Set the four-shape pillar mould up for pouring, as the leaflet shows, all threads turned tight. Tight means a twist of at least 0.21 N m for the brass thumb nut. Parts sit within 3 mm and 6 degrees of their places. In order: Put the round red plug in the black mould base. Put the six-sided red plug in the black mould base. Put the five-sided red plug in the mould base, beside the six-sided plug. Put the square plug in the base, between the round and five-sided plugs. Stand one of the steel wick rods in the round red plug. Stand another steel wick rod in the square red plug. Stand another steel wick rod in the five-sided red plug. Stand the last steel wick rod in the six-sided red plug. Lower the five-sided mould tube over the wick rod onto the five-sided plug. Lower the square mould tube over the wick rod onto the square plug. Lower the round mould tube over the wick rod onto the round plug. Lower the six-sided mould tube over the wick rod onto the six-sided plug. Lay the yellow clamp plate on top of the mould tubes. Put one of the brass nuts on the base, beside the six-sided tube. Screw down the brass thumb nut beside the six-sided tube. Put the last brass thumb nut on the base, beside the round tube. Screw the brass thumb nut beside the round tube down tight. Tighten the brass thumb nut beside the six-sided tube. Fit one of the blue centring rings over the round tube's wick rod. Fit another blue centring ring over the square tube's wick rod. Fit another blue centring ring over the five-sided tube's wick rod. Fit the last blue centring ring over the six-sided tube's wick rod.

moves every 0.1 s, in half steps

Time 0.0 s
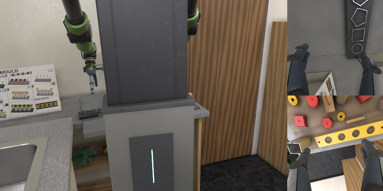C519 R548597594500600500489500599126t500425646i512574647m488574647e545512530 L416597581500600500511500401126t500575645i512426647m488426647e425511517

R500496496 L500498496
R499500508506500500500 L499500508506500500500
R500504526516498499500 L496504526516500501500
R494508528526496502500 L498506528528502502500
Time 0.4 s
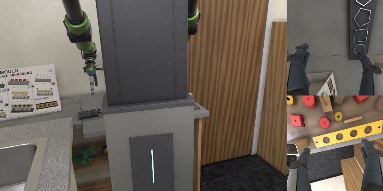C519 R548598597500600504489496599126t500425646i512574647m488574647e545511530 L416598583499600504511504401126t500575645i512426647m488426647e424511517

R483506513532492507500 L501504512534502503500
R473504488535490511500 L507502491538504503500
R466502471539486513500 L510498475542504501500
R463500461541484515500 L513496467544506502500
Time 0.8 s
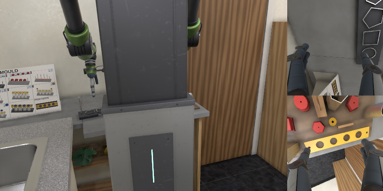C519 R545599597495598521484478596126t500425646i512574647m488574647e544523517 L416599584498597522509522403126t500575645i512426647m488426647e426524504

R463500459541484515500 L513498465546506502500
R463502459541484515500 L513498465546506502500
R468502455541484515500 L513500465546504502500
R467502439533482513500 L516498451540506501500
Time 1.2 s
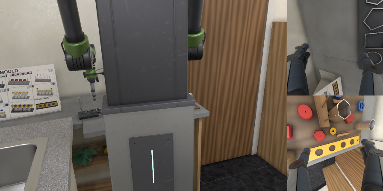C519 R538599591484589542479456587126t500425646i512574647m488574647e543535497 L418598579498589546506546412126t500575645i512426647m488426647e429535483

R467498417522478506500 L520498431530508500500
R469494393510474501500 L522496405514510499500
R476492376502474496500 L523494386502510498500
R485492366497474494500 L524494374492510497500
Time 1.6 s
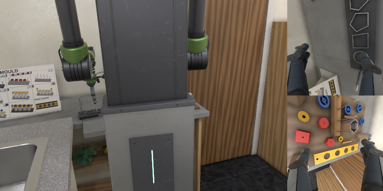C519 R533598573475585546467448579126t500425646i512574647m488574647e543541477 L422598564501583556501556417126t500575645i512426647m488426647e432541463

R489492365495476492500 L525494368488512497500
R491494365493480493500 L525496366486512497500
R491494365495486494500 L525496366484512497500
R489496363494492496500 L527496366486510499500
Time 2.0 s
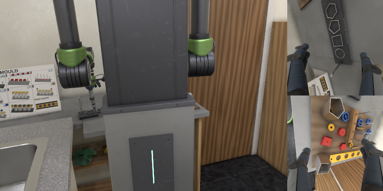C519 R531597551474588541457452576126t500425646i512574647m488574647e543543458 L427597542506587549497550413126t500575645i512426647m488426647e434543446

R489496363494496496500 L529496366490510501500
R489496361494498496500 L531496366494508503500
R487496362494498496500 L531498366496508504500
R487498362494496496500 L531498366496510504500
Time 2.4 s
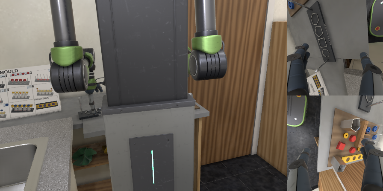C519 R530597532476589538455455577126t500425646i512574647m488574647e546540438 L431597523507588546492546412126t500575645i512426647m488426647e435540427

R487498362494492496500 L531500366494512503500
R489498363495486492500 L531500366490516505500
R489500365493480489500 L533500368488518505500
R487500366491474487500 L533502370483520507500
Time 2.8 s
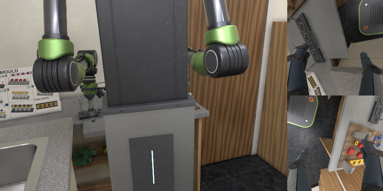C519 R527597506478592533446460574126t500425646i512574647m488574647e554533421 L437597498508591540483541411126t500575645i512426647m488426647e433534408

R487502366491472487500 L533502370483520507500
R488502377491472487500 L530502380483520507500
R491502391493476489500 L525502394486518505500
R494500421495482492500 L516502423490514503500
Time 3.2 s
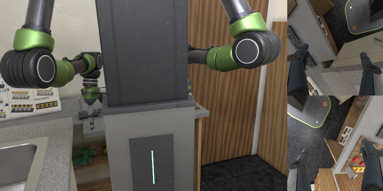C519 R526597486480594526433467567126t500425646i512574647m488574647e574526416 L442597479509595532472533410126t500575645i512426647m488426647e421526396

R496500455 L510500457
hold
R498500498498498500500
hold
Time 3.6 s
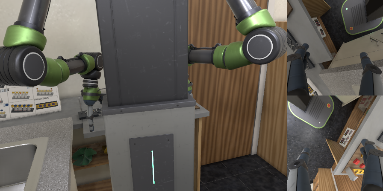C519 R525597483481595525431469565126t500425646i512574647m488574647e582524419 L443597475509595530469531410126t500575645i512426647m488426647e415524394

R500500500
hold
B500497501
B501492502
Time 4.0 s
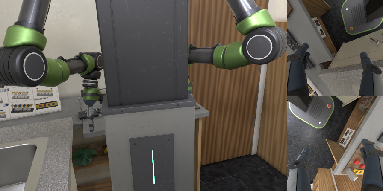C519 R526597483481595525430469565126t500425646i512574647m488574647e582524419 L443597475509595530470531410126t500575645i512426647m488426647e416524394

B501485503
B502480505
B503474506
B503468508
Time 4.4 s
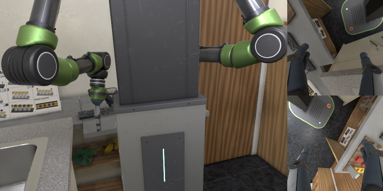C519 R534597485481595524429469564126t500425646i512574647m488574647e590524422 L451597476509595530471531410126t500575645i512426647m488426647e423524395

B503463509
B504458510
B505454511
B505449512
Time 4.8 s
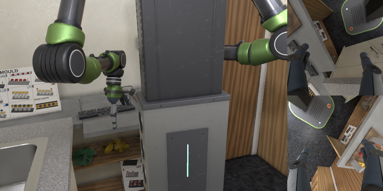C519 R547597489480595524428469562126t500425646i512574647m488574647e607524428 L465597479508595530473531409126t500575645i512426647m488426647e441524397

B506445513
B506441514
B507438515
B507435516
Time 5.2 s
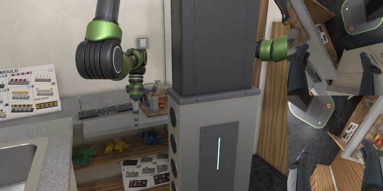C519 R571597498479595523425469559126t500425646i512574647m488574647e630524438 L489597484507595530477531408126t500575645i512426647m488426647e466524400

B507432516
B507430517
B507428517
B508427518
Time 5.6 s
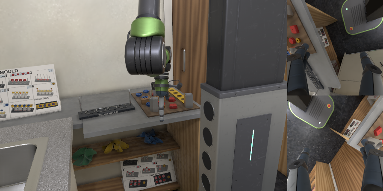C519 R596597508478595522422469555126t500425646i512574647m488574647e658524451 L516597490505595531482531407126t500575645i512426647m488426647e495524405

B508426518
B508426518
B507427517
B508428517
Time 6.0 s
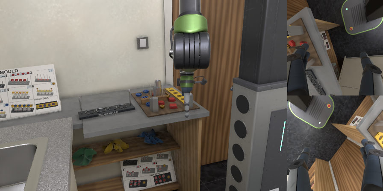C519 R619597519477595521420469552126t500425646i512574647m488574647e686524466 L539597497504595531486531406126t500575645i512426647m488426647e527524412

R498500500 B508428517
B508430517
B507432517
B507435516
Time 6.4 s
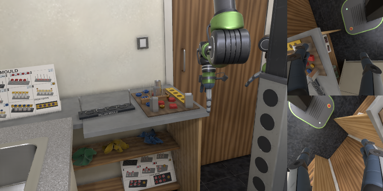C519 R646597533475595519417469547126t500425646i512574647m488574647e713524482 L567597507502595531491531405126t500575645i512426647m488426647e556524421

B506437515
B506441514
B505445513
B505449512
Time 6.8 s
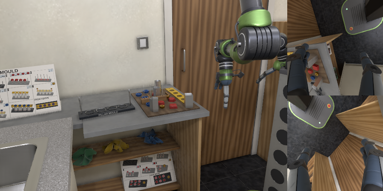C519 R666597545475595518416469544126t500425646i512574647m488574647e735524497 L588597515501595531495531405126t500575645i512426647m488426647e580524429

B505453511
B504458510
B503463509
B503468508
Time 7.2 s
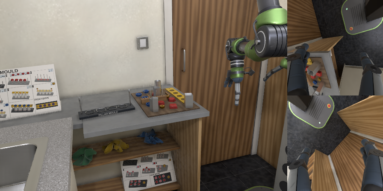C519 R679597553474595517414469541126t500425646i512574647m488574647e750524508 L602597522500595531497531405126t500575645i512426647m488426647e598524435

B503474507
B502480505
B501486503
B501491502
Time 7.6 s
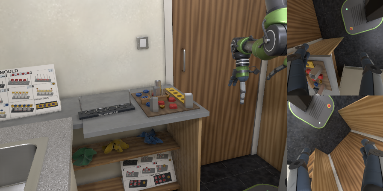C519 R685597557474595517414469540126t500425646i512574647m488574647e758524514 L609597525499595531499531405126t500575645i512426647m488426647e607524439

B501496501
B505498502
B512496505
B522493508
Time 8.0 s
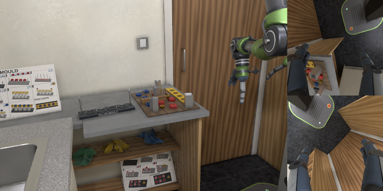C519 R684597559474595518413469539126t500425646i512574647m488574647e758524517 L608597526499595532500532405126t500575645i512426647m488426647e608524441

B530490511
B537487514
B544485517
B551483519
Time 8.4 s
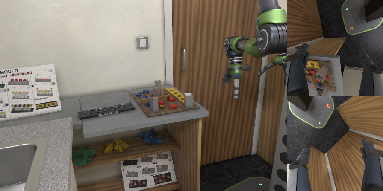C519 R680597578473595516412469536126t500425646i512574647m488574647e755524536 L605597542498595531504531405126t500575645i512426647m488426647e609524454

B556482522
B560480524
B565479525
B568477526
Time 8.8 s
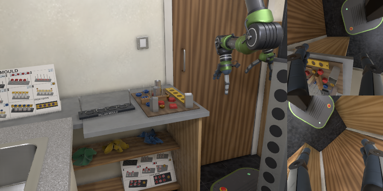C519 R671597605472595514410469530126t500425646i512574647m488574647e750524567 L599597563496595531510531406126t500575645i512426647m488426647e609524476

B570477527
B571477527
B572477527
B571477527
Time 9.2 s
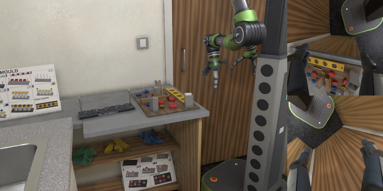C519 R659597636471595512408469523126t500425646i512574647m488574647e741524604 L591597589493595530517531407126t500575645i512426647m488426647e607524502

B569478527
B566479525
B561480524
B556481522
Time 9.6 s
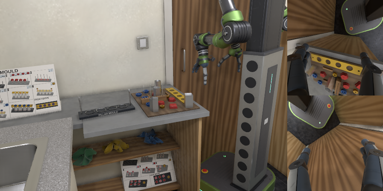C519 R647597660471595510406469517126t500425646i512574647m488574647e729524637 L582597609492595530523531408126t500575645i512426647m488426647e603524526

L500500496 B551483520
B545485517
B538487514
B530489512
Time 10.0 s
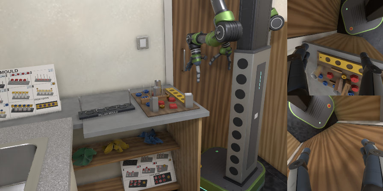C519 R637597679470595508406469512126t500425646i512574647m488574647e720524660 L574597624490595529528531409126t500575645i512426647m488426647e600524542

B523492509
B514495506
hold
hold
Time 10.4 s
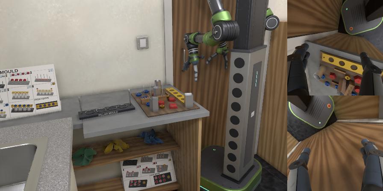C519 R633597685470595508405469510126t500425646i512574647m488574647e717524668 L571597630490595529530531410126t500575645i512426647m488426647e598524548

hold
R500502496 L500502496 B500500500
R498512502e498512500 L498512502e500512502
R498526504e500526500 L498526504e500526500
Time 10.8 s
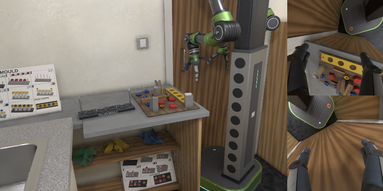C519 R633598684470595508405469510126t500425646i512574647m488574647e717524668 L572598629489595529530531410126t500575645i512426647m488426647e599524548

R498542504e500542498 L498542506e500544500
R500554502e500552500 L500554502e500552500
R500566500e498556500 L500566500e500556502
R500566498e498556500 L500566498e500556502
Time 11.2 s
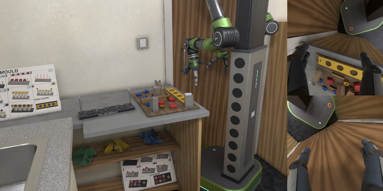C519 R633607685470595508405469510126t500425646i512574647m488574647e717532668 L572607629490595529530531410126t500575645i512426647m488426647e598532548

R500560498e498556500 L500562500e500556502
R500556500e500556500 L500556500e500556500
R500556502e500556500 L500554500e500556500
R500556502e500556500 L500554500e500556500
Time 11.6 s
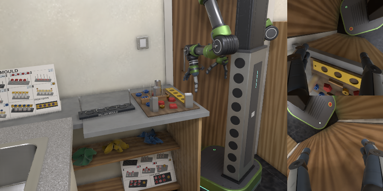C519 R633617685470595508405469510126t500425646i512574647m488574647e716541668 L572617629489595529530531410126t500575645i512426647m488426647e598541548

R500556500e500556500 L500556500e500556500
R500554500e500556500 L500556500e500556500
R500552500e500556500 L500554500e500556500
R500554500e500556500 L500554500e500556500
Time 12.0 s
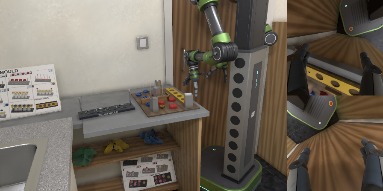C519 R633626685470595508405469510126t500425646i512574647m488574647e716550668 L572626629489595529530531410126t500575645i512426647m488426647e598550548

R498556500e500556500 L500554500e500556500
R498554500e500556500 L498554500e500556500
R498552500e500556500 L498552500e500556500
R500546500e502554500 L498546500e502556500
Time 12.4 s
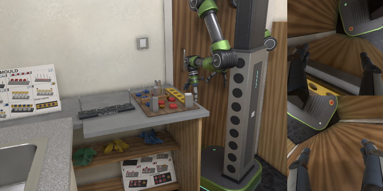C519 R633635685470595508405469510126t500425646i512574647m488574647e716559668 L572635629489595529530531410126t500575645i512426647m488426647e598559548

R500534500e502546498 L500534500e500546498
R500520500 L500520502
hold
hold
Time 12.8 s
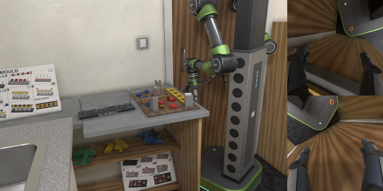C519 R633638685470595508405469510126t500425646i512574647m488574647e717565668 L572638629489595529530531410126t500575645i512426647m488426647e599565548

L500502500
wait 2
L491488507504490500500t500492500i500509500m500509500
L483474515508480501500t500488500i500512500m500512500
L472458524512470501500t500489500i500511500m500511500
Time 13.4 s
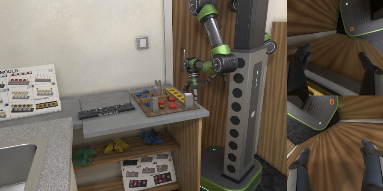C519 R633638684470595508405469510126t500425646i512574647m488574647e717565668 L571636630488595530533533412117t500568646i512434647m488434647e600565549

L466446527516462503500t500489499i500511499m500511499
L458440529518458505500t500489500i500511500m500511500
L454438528519458508500t500489500i500511500m500511500
L448438528519458510500t500488500i500512500m500512500
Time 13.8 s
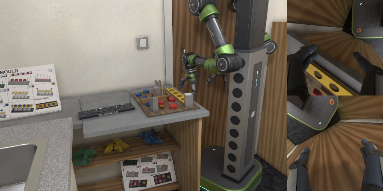C519 R633638685470595508405469510126t500425646i512574647m488574647e717565668 L564627634479591535551541424090t500555646i512447647m488447647e607565552

L444440527519458512500t500488500i500512500m500512500
L442442527519458514500t500489500i500512500m500512500
L441444529519460516500t500488500i500511500m500511500
L441448529519460518500t500494500i500505500m500505500
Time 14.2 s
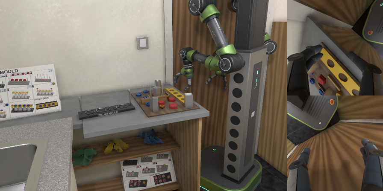C519 R633638685470595508405469510126t500425646i512574647m488574647e717565668 L555617639464585538563552443063t500541646i512461647m488461647e611567556

L439452529520460520500t500498500i500502500m500502500
L441456529521460518500t500495499i500504499m500504499
L441458529521460518500t500487498i500510499m500510499
L446462528519458516500t500496500i500503500m500503500
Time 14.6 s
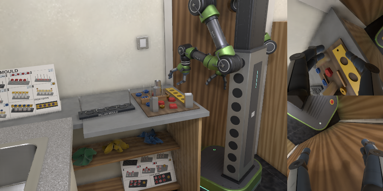C519 R633638685470595508405469510126t500425646i512574647m488574647e717565668 L545610644447576537568564464049t500533645i512467646m488467646e609569559

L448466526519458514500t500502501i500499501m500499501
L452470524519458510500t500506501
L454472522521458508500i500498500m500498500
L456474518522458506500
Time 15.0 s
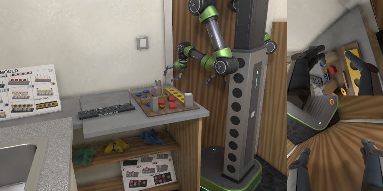C519 R633638685470595508405469510126t500425646i512574647m488574647e717565668 L536604648434569530569571488052t500535646i512466647m488466647e606571563

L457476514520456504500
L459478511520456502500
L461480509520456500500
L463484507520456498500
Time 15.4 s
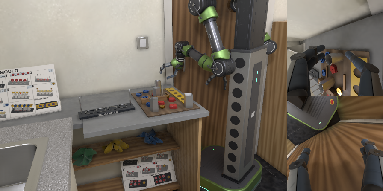C519 R633638685470595508405469510126t500425646i512574647m488574647e717565668 L529600650427565520568572514052t500535646i512466647m488466647e604574567

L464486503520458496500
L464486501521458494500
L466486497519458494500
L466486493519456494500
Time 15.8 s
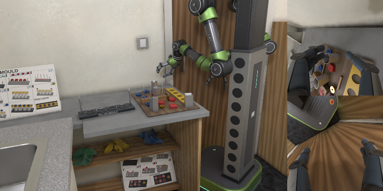C519 R633638685470595508405469510126t500425646i512574647m488574647e717565668 L523598650425566510564567538052t500535646i512466647m488466647e603576572

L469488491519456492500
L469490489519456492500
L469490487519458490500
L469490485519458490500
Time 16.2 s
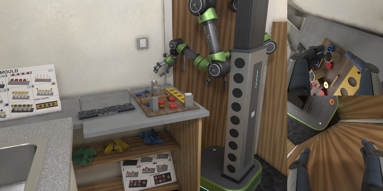C519 R633638685470595508405469510126t500425646i512574647m488574647e717565668 L518596648427569498555559559052t500535646i512466647m488466647e602578578

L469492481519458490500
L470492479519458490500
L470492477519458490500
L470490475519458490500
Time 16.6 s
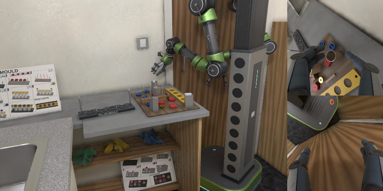C519 R633638685470595508405469510126t500425646i512574647m488574647e717565668 L513595645433574490542549577052t500535646i512466647m488466647e601580583

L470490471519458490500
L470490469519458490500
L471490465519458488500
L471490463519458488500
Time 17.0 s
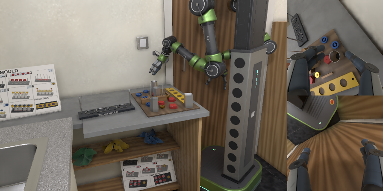C519 R633638685470595508405469510126t500425646i512574647m488574647e717565668 L509594640442579483525537589052t500535646i512466647m488466647e599581588

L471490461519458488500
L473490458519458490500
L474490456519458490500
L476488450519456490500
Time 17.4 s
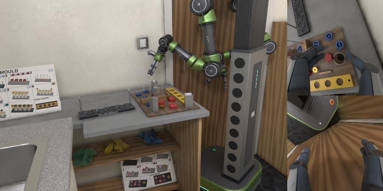C519 R633638685470595508405469510126t500425646i512574647m488574647e717565668 L504592633452585480505526597052t500535646i512466647m488466647e597582593

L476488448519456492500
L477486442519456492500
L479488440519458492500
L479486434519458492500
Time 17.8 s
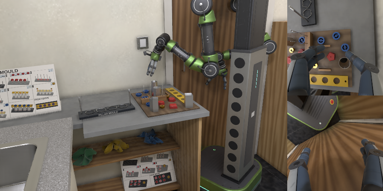C519 R633638685470595508405469510126t500425646i512574647m488574647e717565668 L501590624462590479482515597052t500535646i512466647m488466647e595582597

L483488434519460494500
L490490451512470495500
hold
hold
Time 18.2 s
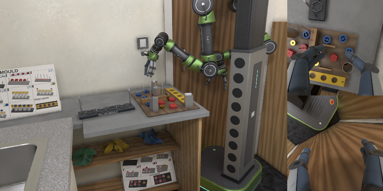C519 R633638685470595508405469510126t500425646i512574647m488574647e717565668 L499589616469593480465508593052t500535646i512466647m488466647e594583599

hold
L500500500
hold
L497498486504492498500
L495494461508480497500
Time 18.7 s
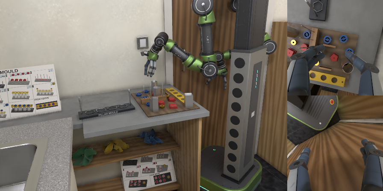C519 R633638685470595508405469510126t500425646i512574647m488574647e717565668 L499589615469593480463508593052t500535646i512466647m488466647e593583599

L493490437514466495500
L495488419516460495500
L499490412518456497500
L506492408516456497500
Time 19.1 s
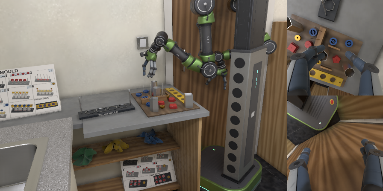C519 R633638685470595508405469510126t500425646i512574647m488574647e717565668 L498587604476595483446501584052t500535646i512466647m488466647e592583602

L512496407516454497500
L518498405514454497500
L524504404514454497500
L528512406512454497500
